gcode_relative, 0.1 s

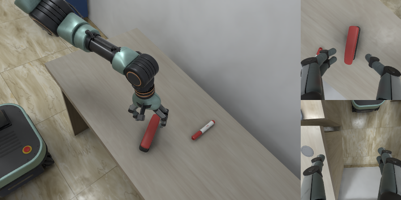R 545 -237 913, 0 0 -100, 0 100 0, 126, tips 0 -75 146, 12 74 147, -12 74 147. L 597 525 859, 23 14 -96, -79 -55 -26, 71, tips 0 45 146, 12 -44 147, -12 -44 147. Camera 803 208 1504, -34 47 -81, 64 75 17

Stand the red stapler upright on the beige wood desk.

T2 G91 G1 X3.4 Y2.1 Z-0.6 A0.6 B0.1 C-0.8 S73.7
